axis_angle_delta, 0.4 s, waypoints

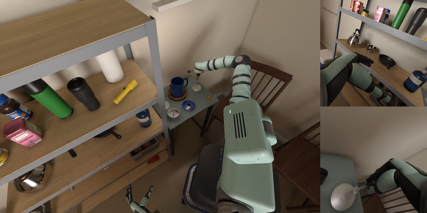R 338 -714 158, 0 -7 -100, 2 -100 7, 0, tips 13 30 104, 18 42 105, 3 44 105. L 417 237 312, 27 -88 -39, -95 -31 2, 81, tips 13 10 103, 18 -89 104, 3 -89 105. Base. Camera 243 260 1023, 28 -53 -80, -93 -34 -10

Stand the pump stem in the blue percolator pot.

right position: 1.0 -1.1 2.8; gripper: 0.0; thumb: 0.0 0.6 -0.1; index: 0.0 -0.1 -0.1; middle: 0.0 -0.2 -0.1
left position: 0.0 0.0 0.0; rotation: -0.41 -0.91 -0.01 0.1
base: 0.0 0.0 0.0
